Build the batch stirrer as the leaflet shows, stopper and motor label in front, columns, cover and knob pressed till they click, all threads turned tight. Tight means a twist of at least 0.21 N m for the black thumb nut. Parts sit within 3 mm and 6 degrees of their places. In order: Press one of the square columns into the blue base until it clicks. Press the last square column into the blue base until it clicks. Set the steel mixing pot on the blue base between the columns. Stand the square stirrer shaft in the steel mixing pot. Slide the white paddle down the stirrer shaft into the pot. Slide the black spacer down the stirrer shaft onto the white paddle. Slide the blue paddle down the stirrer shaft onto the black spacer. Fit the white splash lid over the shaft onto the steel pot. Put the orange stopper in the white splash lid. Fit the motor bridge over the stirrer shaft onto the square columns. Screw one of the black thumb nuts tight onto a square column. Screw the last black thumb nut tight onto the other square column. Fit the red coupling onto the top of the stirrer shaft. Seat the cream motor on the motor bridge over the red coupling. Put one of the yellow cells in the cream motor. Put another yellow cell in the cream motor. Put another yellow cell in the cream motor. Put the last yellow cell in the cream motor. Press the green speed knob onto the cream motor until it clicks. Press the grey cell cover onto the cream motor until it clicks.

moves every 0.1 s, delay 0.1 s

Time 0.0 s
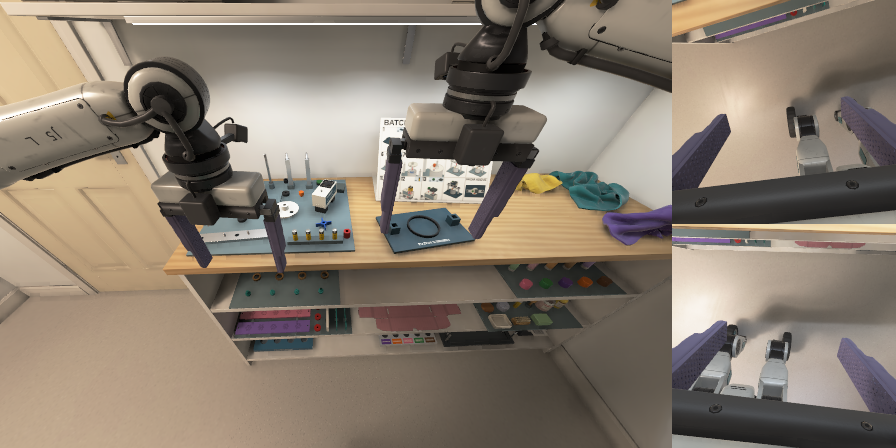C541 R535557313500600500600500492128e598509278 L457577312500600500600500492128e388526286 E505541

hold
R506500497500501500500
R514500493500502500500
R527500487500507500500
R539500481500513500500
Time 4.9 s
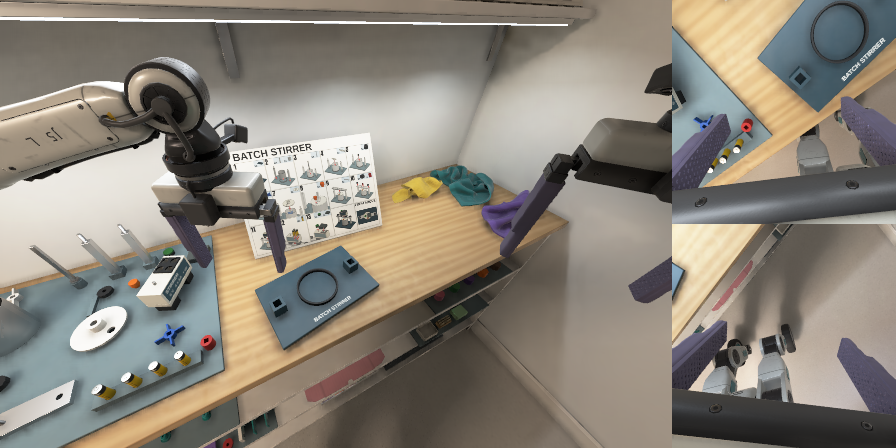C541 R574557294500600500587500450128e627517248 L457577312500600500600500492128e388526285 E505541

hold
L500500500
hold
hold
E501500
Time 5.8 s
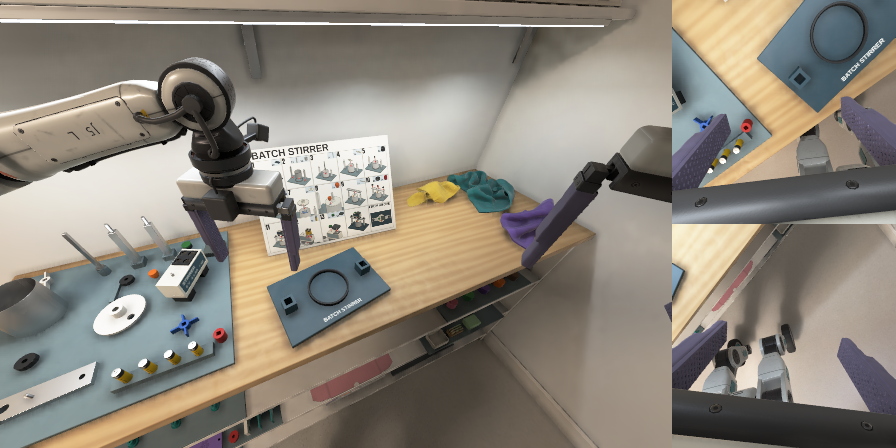C541 R581557285500600500581500441128e628517234 L466577316500600500598500482128e395526297 E511541

E590497
E566498
hold
hold
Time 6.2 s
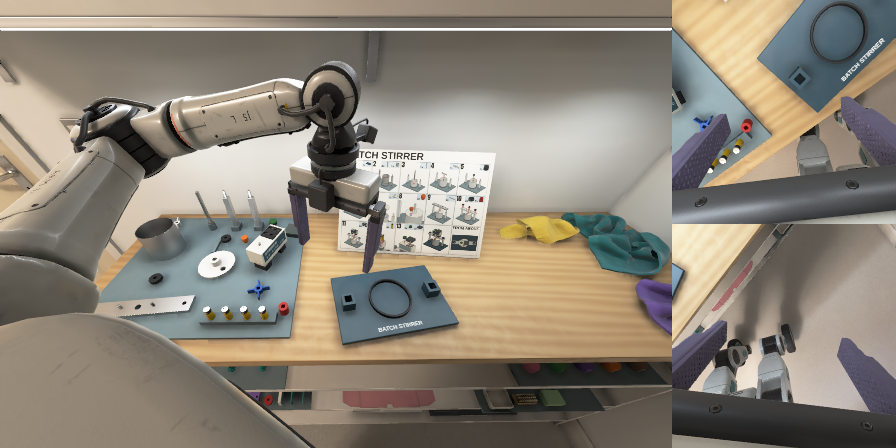C540 R596557253500600500555500417128e623517188 L499577321500600500586500449128e426526328 E531540

hold
hold
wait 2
L499500502500500500460
L492500509500500500460
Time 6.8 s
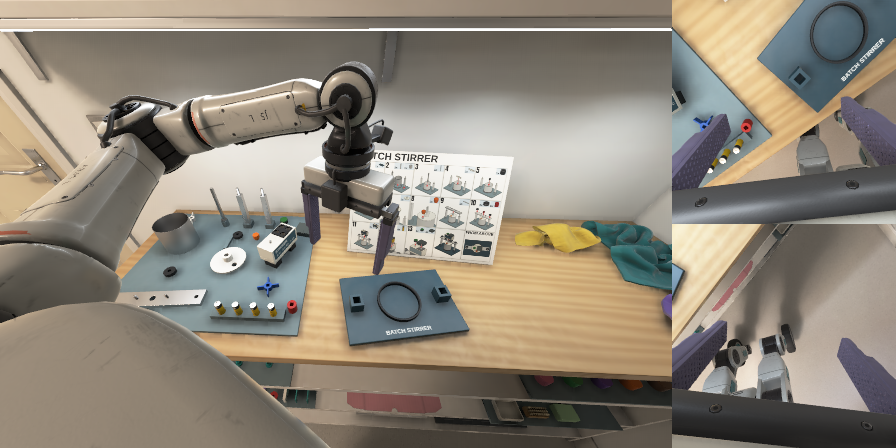C540 R596557250500600500553500415128e622517184 L502577321500600500584500446128e429526331 E533540

L484501519500500500460
L474501532500500500460
L465502542500499500460
L461503548503494499460
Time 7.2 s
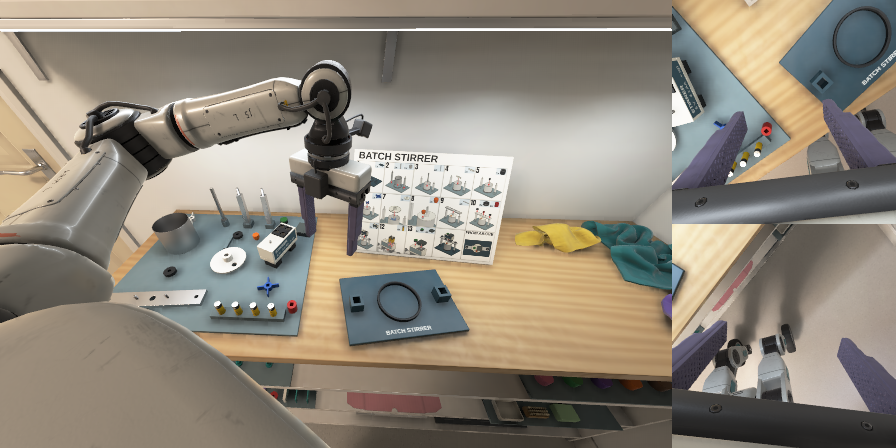C540 R596557250500600500553500415128e622517184 L493578332500600500584500446088e422528329 E533540

L460503550506488497460
L459502551508484497460
L459502552509482497478
L459501552509481497500e476501485
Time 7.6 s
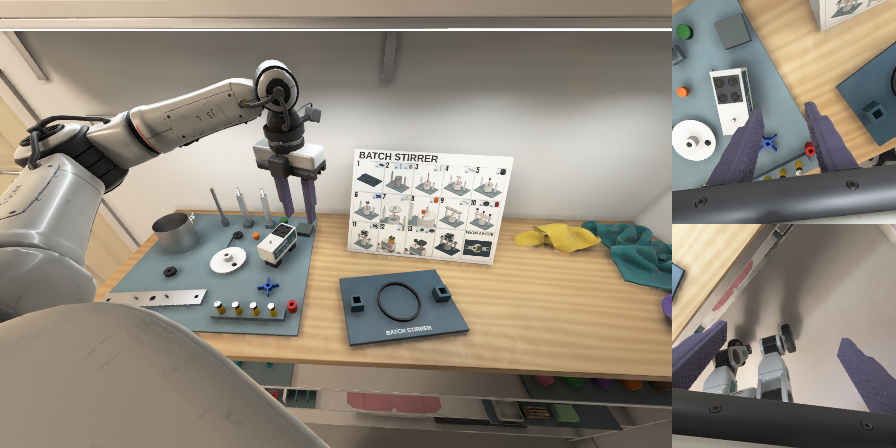C540 R596557250500600500553500415128e622517184 L475579354504600508593500463048e407531323 E533540

L458499552509481498500e481498487
L458498553510482499500
L459499552509484500500
L463500547506490500500
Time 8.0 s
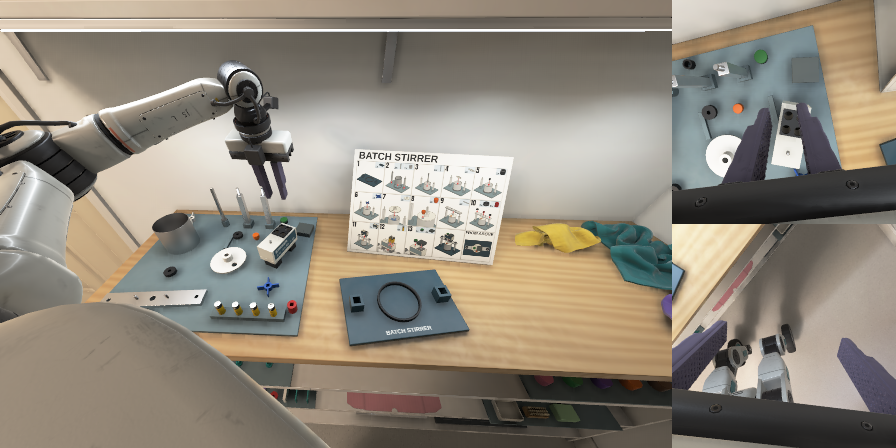C540 R596558250500600500553500415128e622517184 L456579378502597522600500490030e398531317 E533540

L468501540
L476502529
L484502519
L493501509
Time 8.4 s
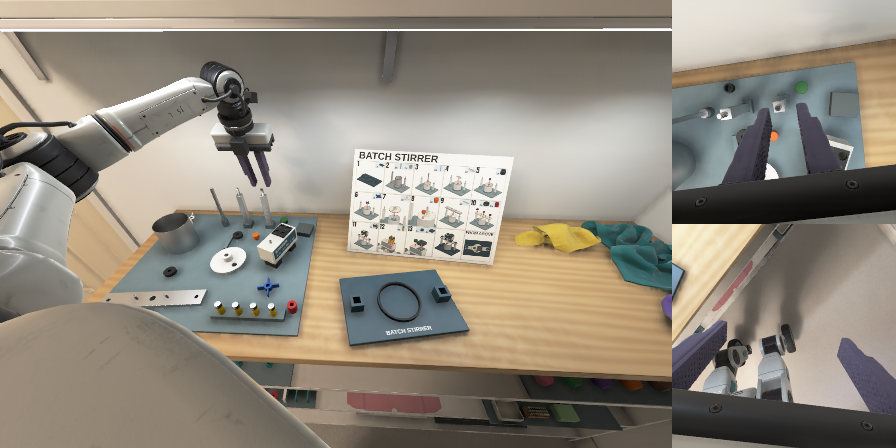C540 R596558250500600500553500415128e622517184 L443580393501597525600500496030e398532317 E533540

hold
hold
L500500501
hold
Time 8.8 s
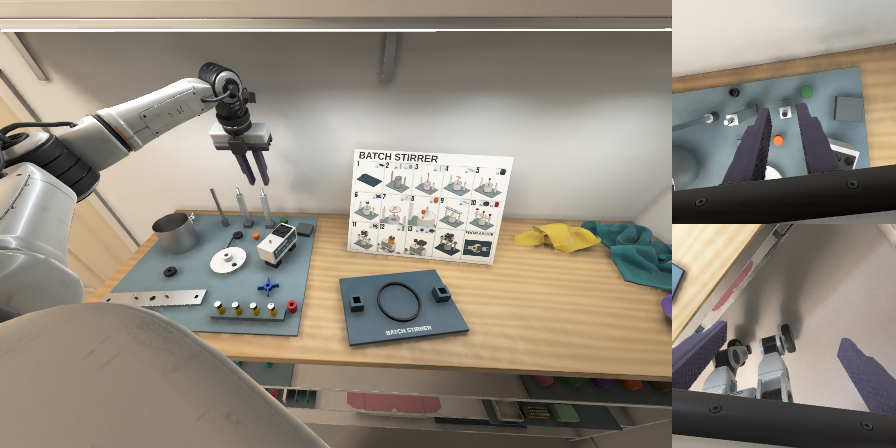C540 R596558250500600500553500415128e622517184 L442580394501597526600500496030e399532317 E533540

hold
L501511501500499500500
L502523503
L501535503
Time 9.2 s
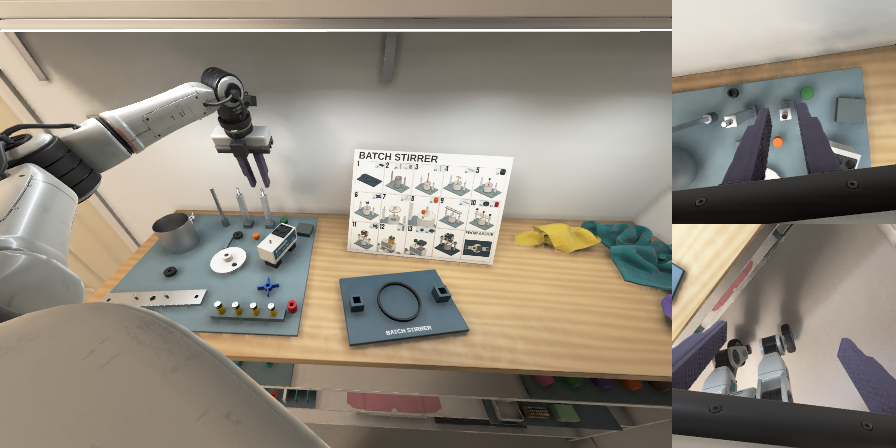C540 R596558250500600500553500415128e622517184 L442583395501597526600500497030e399533318 E533540

L500541501
L499537500
L500527500
L501514500
